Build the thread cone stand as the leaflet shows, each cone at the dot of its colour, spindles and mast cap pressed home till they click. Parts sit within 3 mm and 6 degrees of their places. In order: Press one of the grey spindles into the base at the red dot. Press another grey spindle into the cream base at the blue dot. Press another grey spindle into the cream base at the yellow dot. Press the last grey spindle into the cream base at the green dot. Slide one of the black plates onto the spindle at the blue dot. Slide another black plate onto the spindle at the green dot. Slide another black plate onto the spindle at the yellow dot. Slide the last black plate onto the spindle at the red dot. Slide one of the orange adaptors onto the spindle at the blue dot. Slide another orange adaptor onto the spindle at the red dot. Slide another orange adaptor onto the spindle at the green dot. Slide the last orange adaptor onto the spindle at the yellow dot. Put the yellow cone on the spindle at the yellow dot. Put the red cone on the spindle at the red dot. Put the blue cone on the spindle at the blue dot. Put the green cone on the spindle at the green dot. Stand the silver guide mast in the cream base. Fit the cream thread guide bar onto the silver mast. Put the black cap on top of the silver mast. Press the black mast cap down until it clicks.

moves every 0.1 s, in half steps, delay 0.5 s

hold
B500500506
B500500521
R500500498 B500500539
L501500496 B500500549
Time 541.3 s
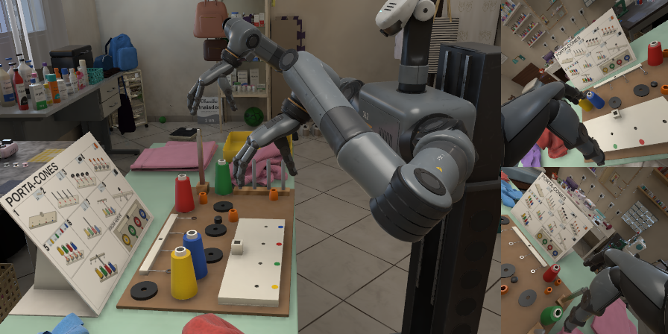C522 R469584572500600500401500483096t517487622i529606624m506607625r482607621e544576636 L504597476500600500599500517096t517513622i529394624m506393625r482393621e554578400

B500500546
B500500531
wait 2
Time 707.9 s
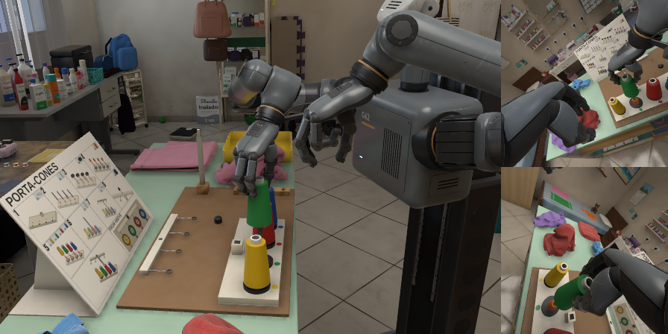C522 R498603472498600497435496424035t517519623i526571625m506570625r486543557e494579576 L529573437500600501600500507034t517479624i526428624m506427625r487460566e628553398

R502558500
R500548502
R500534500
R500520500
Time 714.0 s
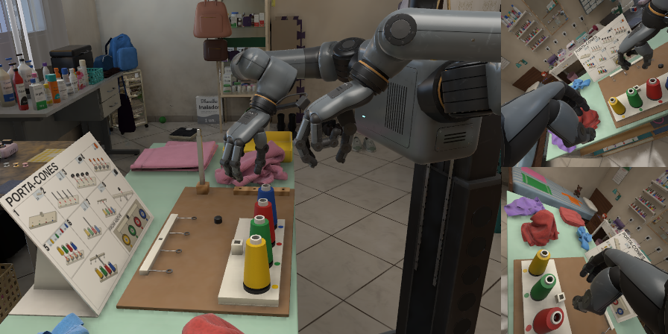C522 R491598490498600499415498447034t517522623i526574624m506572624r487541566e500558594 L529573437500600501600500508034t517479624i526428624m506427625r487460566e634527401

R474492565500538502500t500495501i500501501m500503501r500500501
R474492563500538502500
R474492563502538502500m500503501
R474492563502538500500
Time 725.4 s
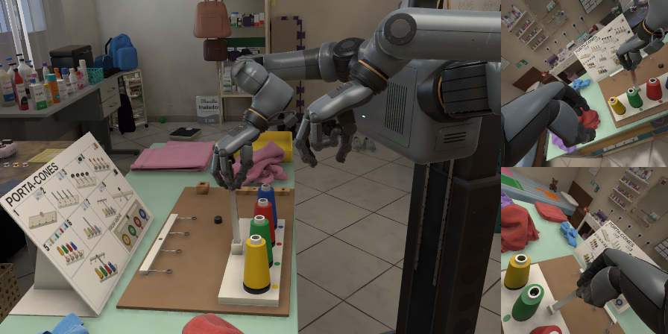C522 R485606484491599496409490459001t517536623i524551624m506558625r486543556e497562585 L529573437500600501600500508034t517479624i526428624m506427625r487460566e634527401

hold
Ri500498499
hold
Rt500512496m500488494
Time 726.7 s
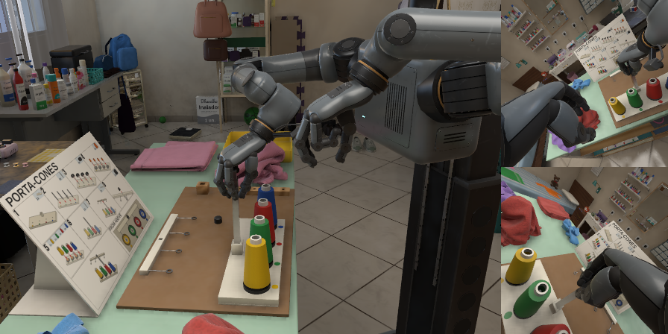C522 R486611483490599497410490458007t518533624i524553624m506560625r486543556e496563583 L529573437500600501600500508034t517479624i526428624m506427625r487460566e634527401

R500452500i501506500r500499505
R500428500500502500500t500499500r500501504e494472497
R498414502500504500500e495468495
R492426513502506498500e497472506
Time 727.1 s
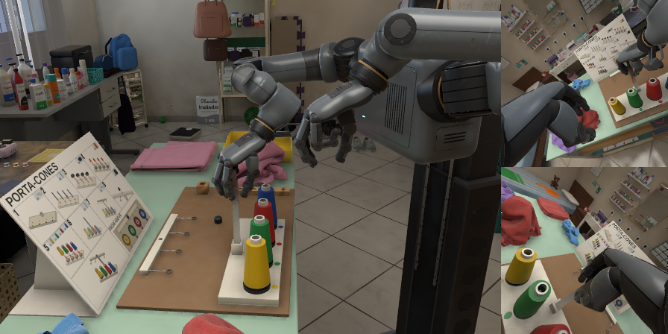C522 R486610483490599497410489458028t517524623i525567625m506570624r487541561e496563583 L529573437500600501600500508034t517479624i526428624m506427625r487460566e634527401

R482450528502508498500
R469490544500510498500
R459524558501512496500
R454550566501516496500
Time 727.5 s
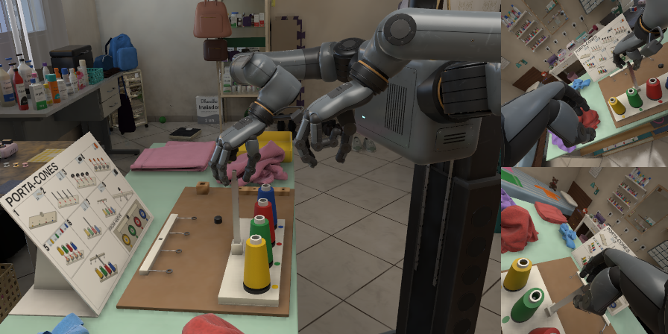C522 R486596483490599497409489460036t517521623i526573625m506573625r487540566e495558582 L529573437500600501600500508034t517479624i526428624m506427625r487460566e634528401

R450564563501520496500
R447570557501522496500
R440572548501522496500
R434572533500522498500
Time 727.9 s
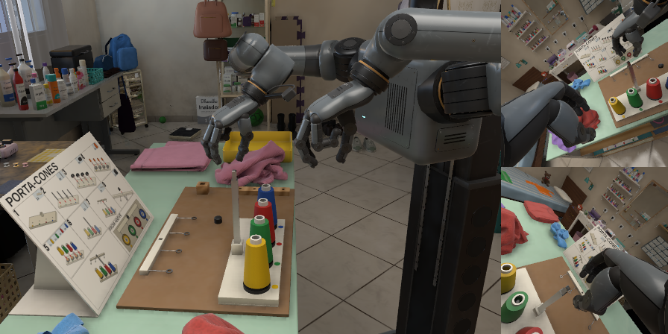C522 R481591490491600498407491465036t517521623i526573625m506573625r487541566e497555587 L529573437500600501600500508034t517479624i526428624m506427625r487460566e634527401

R428572521500522498500
R424570509501522496500 L500500500
R424568496501520496500
R423570488498520498500
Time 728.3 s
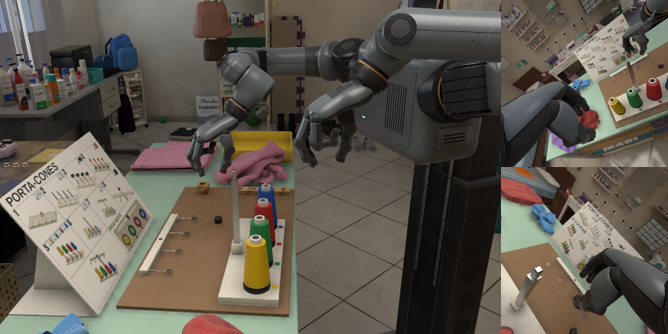C522 R468607504494600500402495481036t517521623i526573625m506573625r487541566e502559599 L529573437500600501600500508034t517479624i526428624m506427625r487460566e634527401

R425572487498518498500
R431574488498516498500
R443574489500514500500e496540449
R467564493500510502500
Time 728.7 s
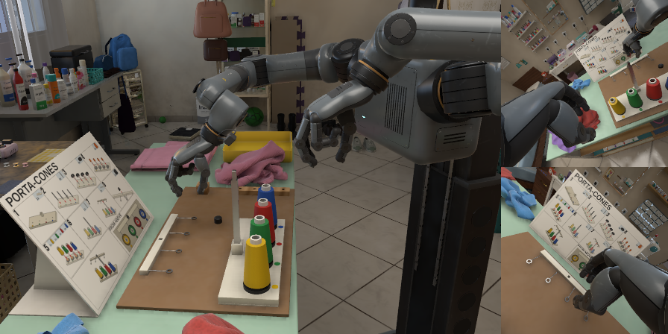C522 R454621507497600501400497496036t517521623i526573625m506573625r487541566e501564596 L529573437500600501600500508034t517479624i526428624m506427625r487460566e634527401

R489548494
R498526498
R500510498
hold
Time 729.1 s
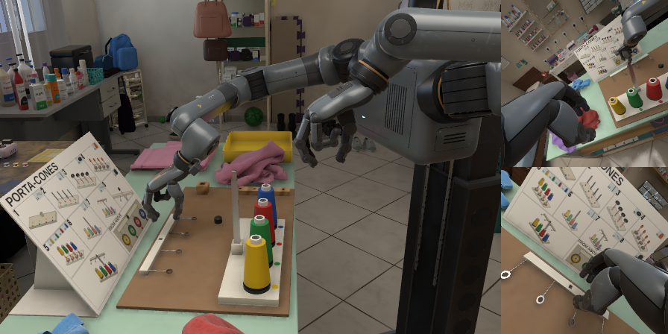C522 R438637505500600501400500509036t517521623i526573625m506573625r487541566e499571585 L529573437500600501600500508034t517479624i526428624m506427625r487460566e635527401

hold
R500500500
hold
Rt500503500i500498500m500497500
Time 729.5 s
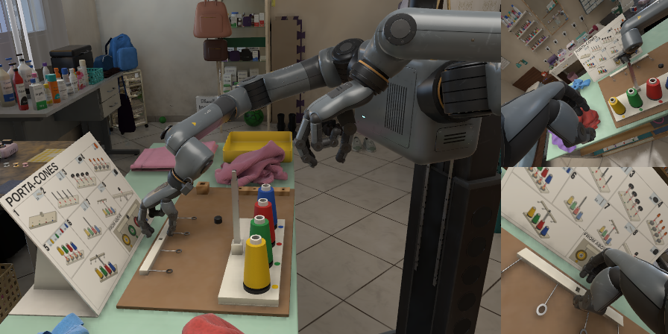C522 R435646505499600501401499512036t517521623i526573625m506573625r487541566e499577580 L529573437500600501600500508034t517479624i526428624m506427625r487460566e635527401

R500506500t500505500i500495500m500495500
R500512502m500495500
R500516502t500504500i500495500m500495500
R500516500t500503500i500495500m500495500
R500514500t500503500i500495500m500495500
R500510500t500503500i500495500m500495500
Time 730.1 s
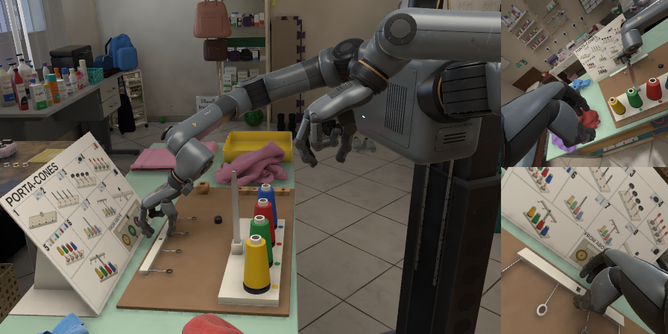C522 R435646505499600501401499512031t517523623i526571625m506570625r487541566e499577580 L529573437500600501600500508034t517479624i526428624m506427625r487460566e635527401

R500506500t500503500i500495500m500495500
Rt500499500i500495500m500499500
Rt500503499i500498499m500498499
Rt501513497i500495498m500494497r500500498
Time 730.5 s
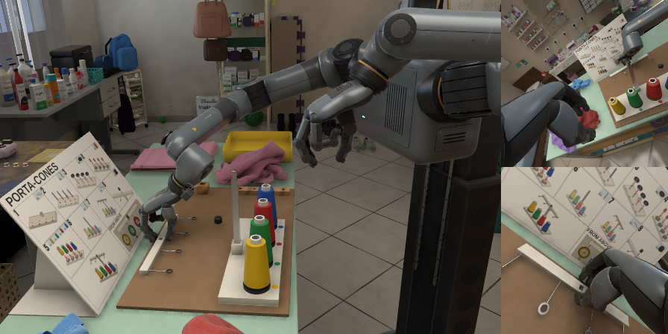C522 R435650505499600501401499512020t517527623i525565625m506564625r487541566e499579579 L529573437500600501600500508034t517479624i526428624m506427625r487460566e635527401

Rt502522494i499492497m500491496r500500497
Rt503523492i499490496m500489495
Rt503523492i499489496r500500497
Rm500488495r500500497
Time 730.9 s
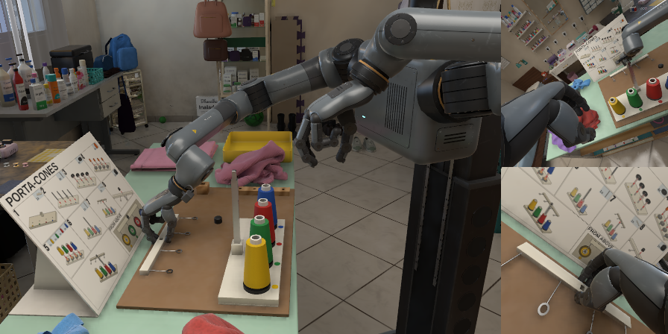C522 R435651505499600501401499512018t517527624i525561625m506561625r487541566e499579579 L529573437500600501600500508034t517479624i526428624m506427625r487460566e635527401

hold
Rr500500497
R500496500
R500474500
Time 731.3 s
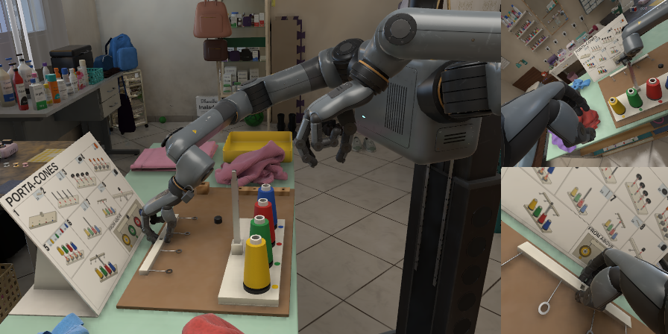C522 R435651505499600501401499512014t517530623i525561624m506561624r487541563e499579579 L529573437500600501600500508034t517479624i526428624m506427625r487460566e635527401

R500444500r500501498
R500416500
R500398500500502498500
R498388500r500501499e494460515
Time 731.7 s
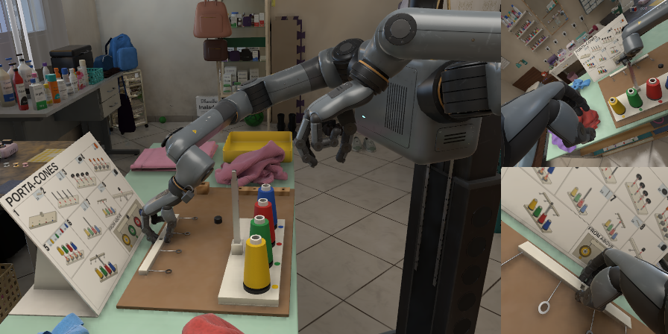C522 R435651505499600501401499512014t517530623i525561624m506561625r487541559e499579579 L529573437500600501600500508034t517479624i526428624m506427625r487460566e635527401

R500388500
R504390499
R511392496
R533402485
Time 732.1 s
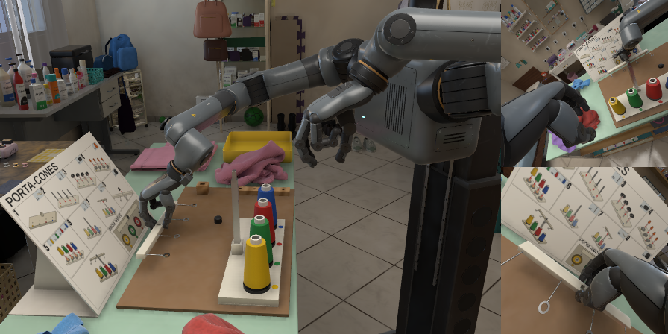C522 R435634505499600500401499513014t517530623i525561624m506561625r487542558e498572582 L529573437500600501600500508034t517479624i526428624m506427625r487460566e635527401

R556416476
R577436469
R591450463
R597462460500500500500e493494477
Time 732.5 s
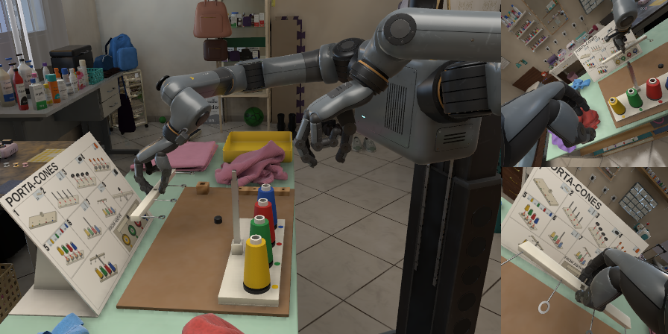C522 R436613504500600500401500513014t517530623i525561624m506561625r486543557e497565584 L529573437500600501600500508034t517479624i526428624m506427625r487460566e635527401

R599470460e493494469
R599472460e491468464
R599474460e492444460 Le500496502
R591480463e496436461
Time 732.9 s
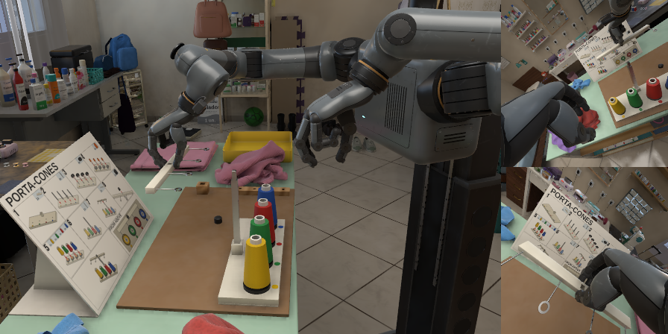C522 R449596499500600500401500513014t517530623i525561624m506561625r486543557e496557583 L529573437500600501600500508034t517479624i526428624m506427625r487460566e634527401

R577488469e500444462
R550502479e500464472
R524518489e502474486
R509518497e503478494
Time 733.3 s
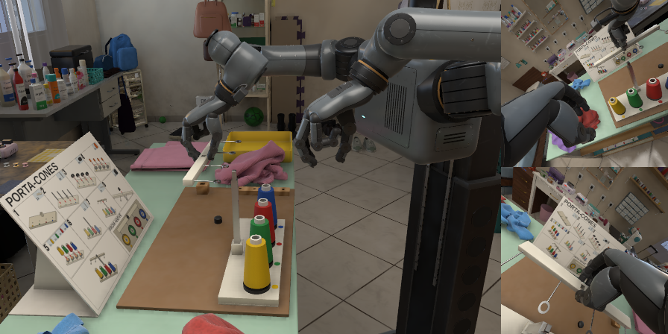C522 R470589490499600500401499513014t517530623i525561624m506561625r486543557e494553577 L529573437500600501600500508034t517479624i526428624m506427625r487460566e634527401

R502510502e502488500
R500502502e500496502
R500502500e500498500
hold
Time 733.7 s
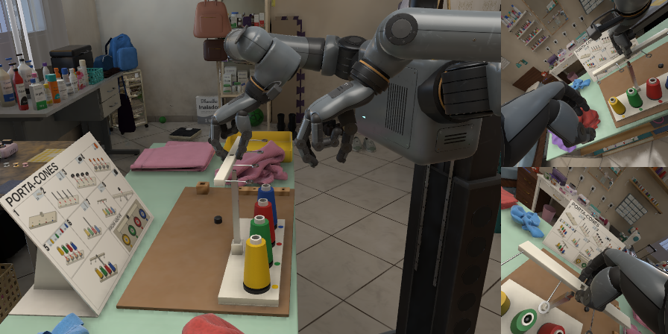C522 R485588484499600500401499513014t517530623i525561624m506561625r486543557e494542569 L529572437500600501600500508034t517479624i526428624m506427625r487460566e635527401

hold
R500498500500498500500
R500502500502496500500
R498506500502494502500
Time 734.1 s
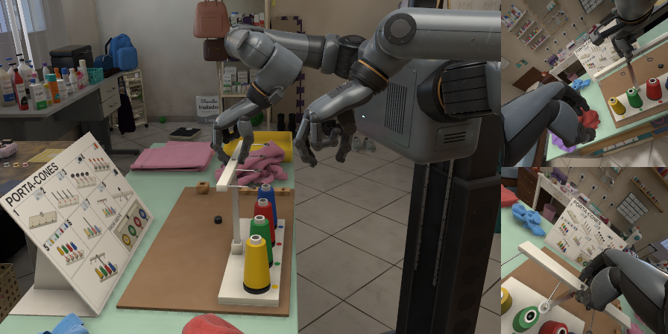C522 R485590484500600500401500513014t517530623i525561624m506561625r486543557e494539569 L529573437500600501600500508034t517479624i526428624m506427625r487460566e635527401

R498508500500494502500
R500510502
R500512502
R500512500
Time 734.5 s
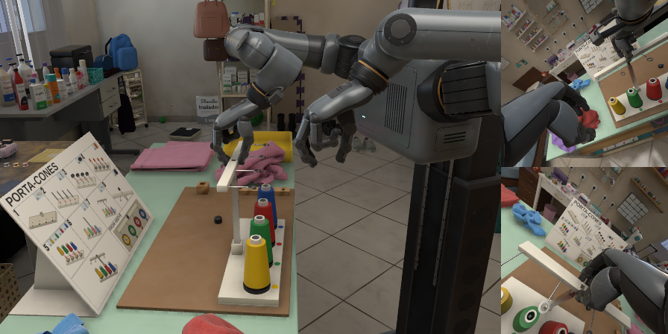C522 R485590484500600500401500512014t517530623i525561624m506561625r486543557e494539569 L529573437500600501600500508034t517479624i526428624m506427625r487460566e635527402

R500510500
R500510500
R500510500
R500510500
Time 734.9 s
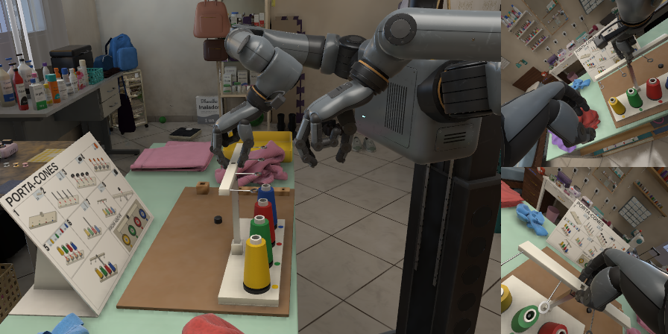C522 R485592484499600500400499509014t517530623i525561624m506561625r486543557e494539569 L529573437500600501600500508034t517479624i526428624m506427625r487460566e635527402

R502510500
R502510500
R500510500
R500512500
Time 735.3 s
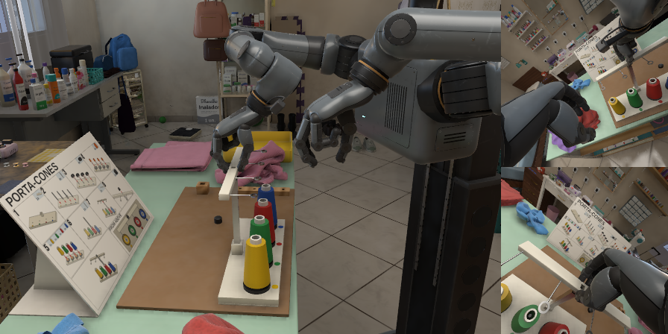C522 R485595484499600500400499509014t517530623i525561624m506561625r486543557e494541569 L529573437500600501600500508034t517479624i526428624m506427625r487460566e635527402

hold
hold
R500504502
hold
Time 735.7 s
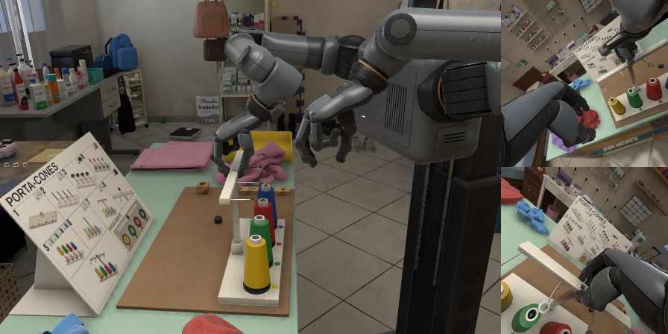C522 R485597484499600500400499509014t517530623i525561624m506561625r486543557e494542569 L529573437500600501600500508034t517479624i526428624m506427625r487460566e635527402

Rt502521493m500489496
R500502500t501510497i500495498m500495498
Rt500499500i500501500m500499500
Rm500501500
Rt500499500i500502500m500502500
Rt500499500i500502500m500503500
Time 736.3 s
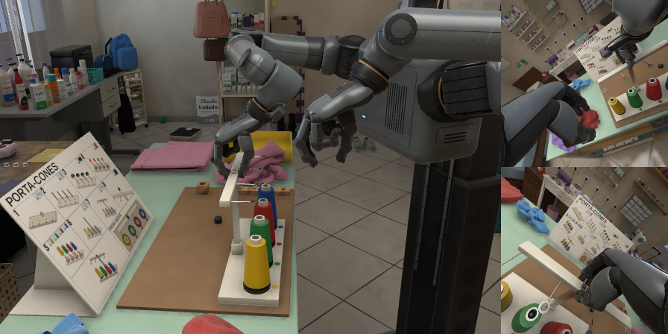C522 R485598484498600500400498509014t517530623i525561624m506561625r486543557e494542569 L529573437500600501600500508034t517479624i526428624m506427625r487460566e635527402

R500500500t500497500i500503500m500503500
R498486502500498500500t500492500i501508500m500509500r500499504
R495464503500496500500t500494500r500499505
R484458514500492500500t500497500r500499505
R468466525500488500500r500499505
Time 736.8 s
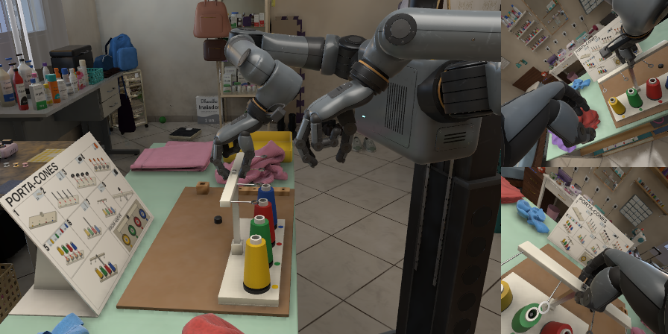C522 R485598484499600500400499509019t517527623i525563624m506563625r486543557e494542569 L529573437500600501600500508034t517479624i526428624m506427625r487460566e635527402

R450490539500484500500r500499505
R436518551500480500500i500501500
R432538560500476498500
R439546566498474498500
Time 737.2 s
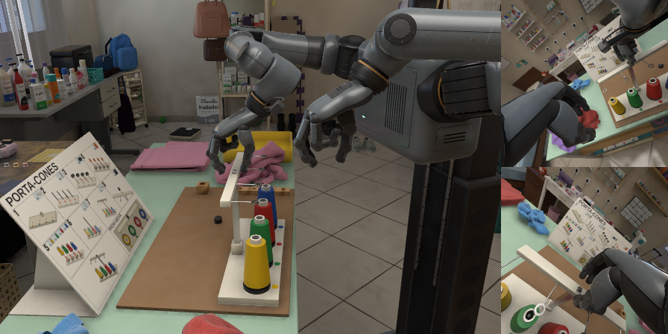C522 R484594484499600500400499506033t517521623i526571624m506571625r487541561e494540570 L529573437500600501600500508034t517479624i526428624m506427625r487460566e635527402

R456548574498472500500
R479550584500472500500
R503550587500472500500
R521548588498472500500
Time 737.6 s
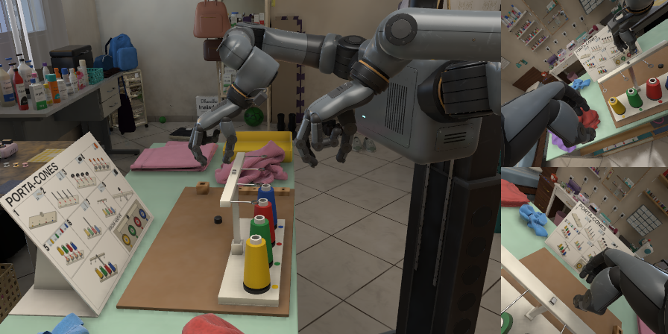C522 R472594494499600501400499493034t517521623i526572624m506572625r487540566e496539582 L529573437500600501600500508034t517479624i526428624m506427625r487460566e635527402

R526552581498474500500
R525564573500476498500
R520580554500478498500
R511592532500480500500
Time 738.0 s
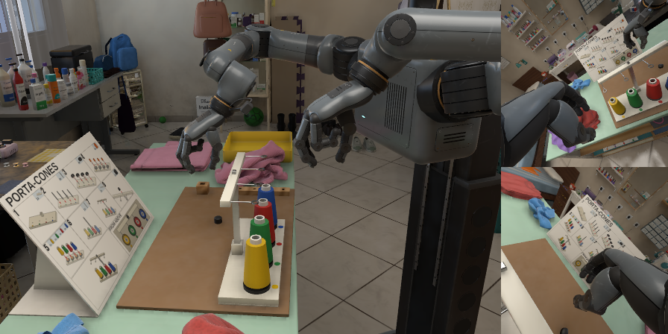C522 R464605511499600501404499472034t517521623i526572624m506572625r487540566e504542602 L529573437500600501600500508034t517479624i526428624m506427625r487460566e635527402

R506598517500486500500
R501598506
R500582500
R502560498
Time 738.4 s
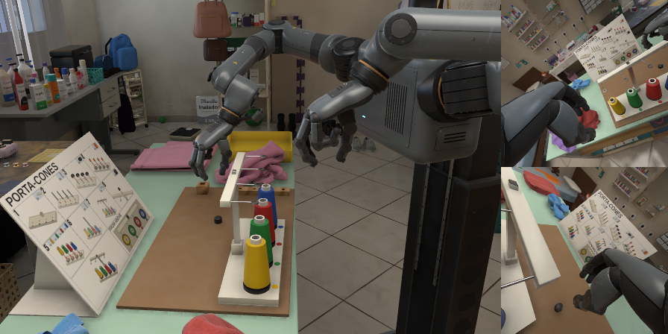C522 R470620529499600500412499452034t517521623i526572624m506572625r487540566e520542620 L529573437500600501600500508034t517479624i526428624m506427625r487460566e635527402

R502536500
R500516500
R500506500
hold
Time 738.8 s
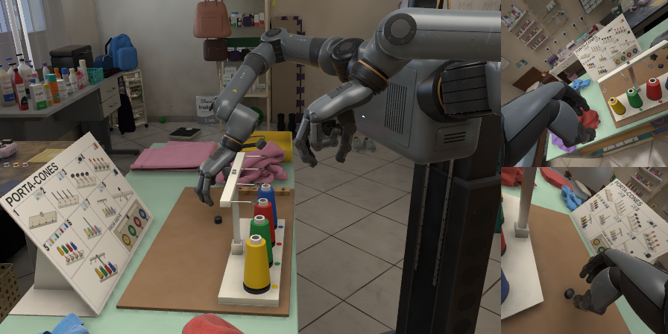C522 R470640531499600500415500447034t517521623i526572624m506572625r487540566e517551618 L529573437500600501600500508034t517479624i526428624m506427625r487460566e635527402

hold
R500500500i500501500m500499499
R500504500t500504500i500496500m500494499
R500512500m500495500
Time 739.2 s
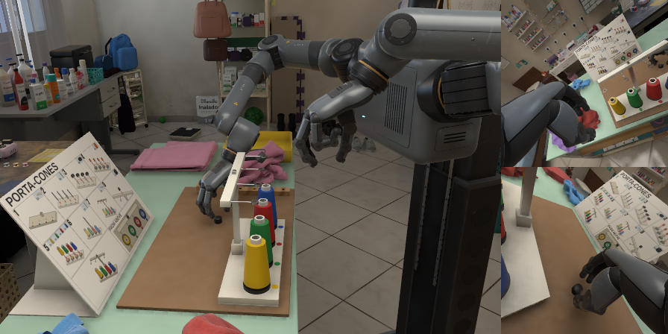C522 R471646531499600501415500447034t517521623i526572624m506572625r487540566e516553617 L529573437500600501600500508034t517479624i526428624m506427625r487460566e635527402

R500516500t500504500m500496500
R500518500t500503500i500496500m500496500
R500516500t500503500m500495500
R500514500t500503500i500496500
Rt500504500i500496500m500496500
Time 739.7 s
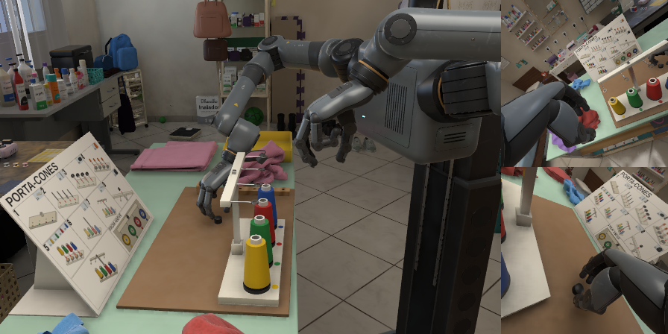C522 R471646531499600501415500447030t517523623i526570624m506569624r487540566e516554617 L529573437500600501600500508034t517479624i526428624m506427625r487460566e635527402

Ri500496500m500495500
Rt500501500i500496500m500498500
Ri500501500
Rt501508498i500498499m500497498r500500499
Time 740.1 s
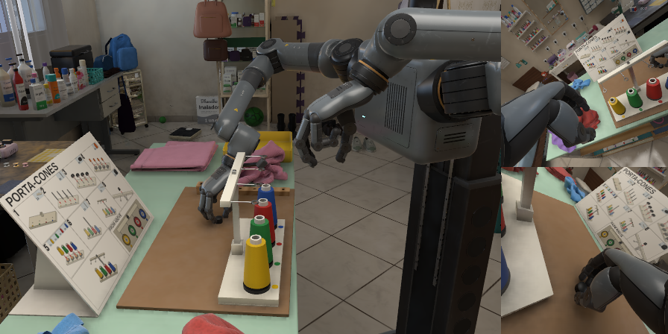C522 R471650531499600501415500447021t517527623i525566624m506563624r487540566e515556617 L529573437500600501600500508034t517479624i526428624m506427625r487460566e635527402

Rt502516496i500495498m500494497r500500497
Rt502520494i499491497m500491496
R500500500r500500497
Ri499490497m500491496r500500497
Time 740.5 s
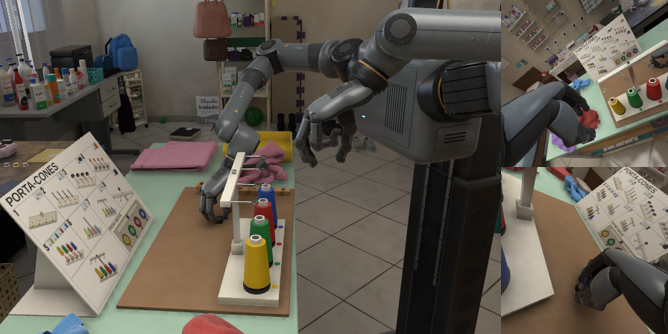C522 R471651531499600501415500447017t517528624i525562625m506561625r487540566e515556616 L529573437500600501600500508034t517479624i526428624m506427625r487460566e635527402

Rr500500497
Rr500500497
hold
R500496500r500501497
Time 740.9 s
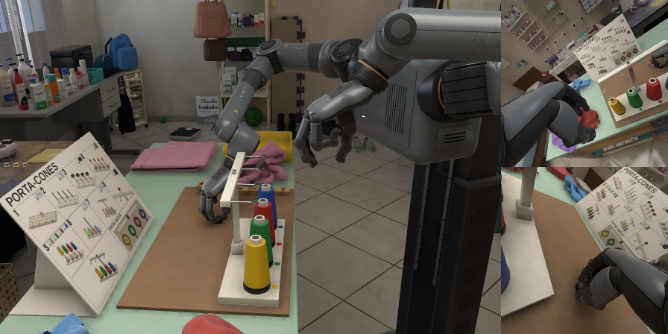C522 R470651531499600501415500447013t517531623i525563624m506560624r487540564e515556616 L529573437500600501600500508034t517479624i526428624m506427625r487460566e635527402

R500472500
R498444498500502500500
R498420488500504500500r500501499
R494404475500506500500
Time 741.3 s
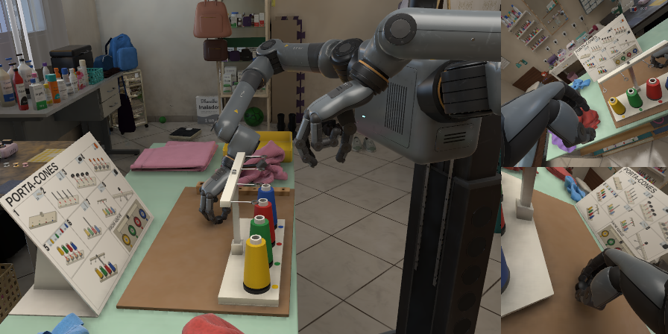C522 R470651531499600501415500447013t517531623i525562624m506560624r487540560e515557616 L529573437500600501600500508034t517479624i526428624m506427625r487460566e635527402

R484404457500508500500e485470481
R479412440500508498500e470480469
R475420425500510498500e458492455
R478426418500512500500e450498440
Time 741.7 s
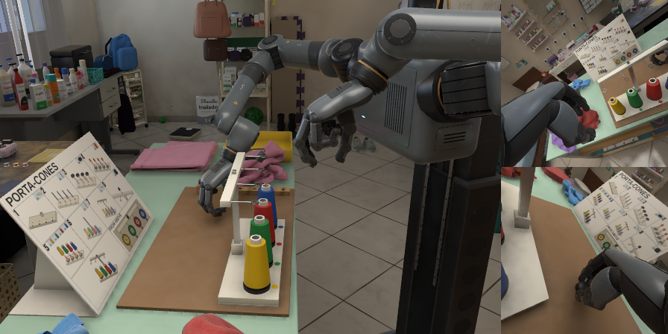C522 R470640530499600500414499448013t517531623i525562624m506559624r487542557e516551618 L529573437500600501600500508034t517479624i526428624m506427625r487460566e635527402

R490430418500512500500
R504426420500512500500
R526426425500510502500
R543426432500510502500
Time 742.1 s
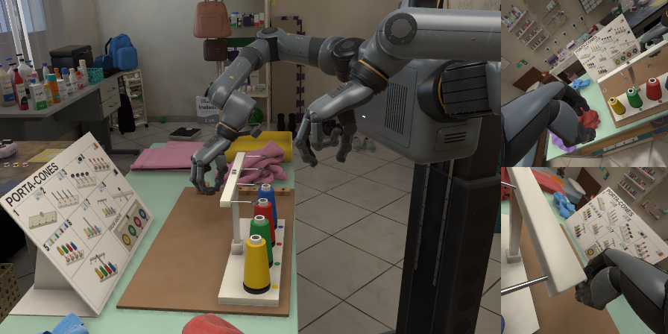C522 R466620518500600500411500454013t517531623i525562624m506559624r487542557e511547612 L529573437500600501600500508034t517479624i526428624m506427625r487460566e635527401

R558428440500510500500
R567434445500510500500
R564444453502508500500
R552460461
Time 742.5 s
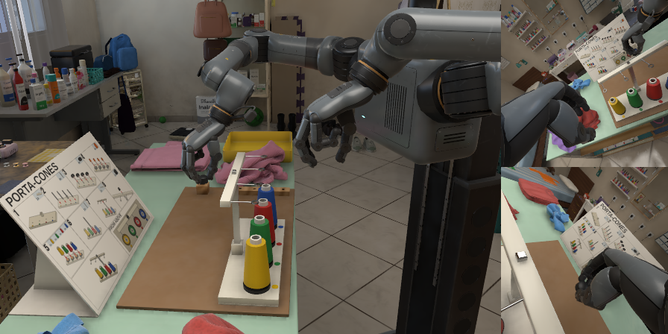C522 R466606502500600500408500462013t517531623i525562624m506559624r487542557e503546601 L529573437500600501600500508034t517479624i526428624m506427625r487460566e635527401

R532488475500502500500
R516510488
R504514499
R500510502
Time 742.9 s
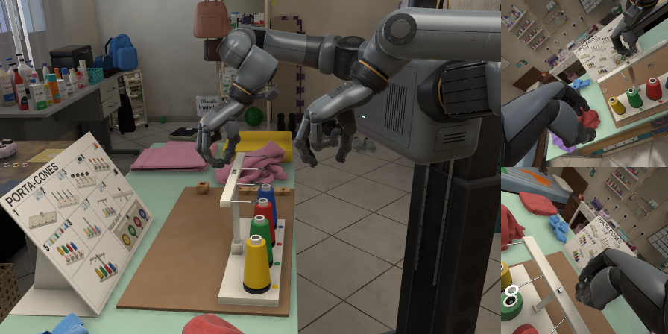C522 R479591489500600500405499468013t517531623i525562624m506559624r487542557e498541588 L529573437500600501600500508034t517479624i526428624m506427625r487460566e635527401

R500506500
hold
hold
hold
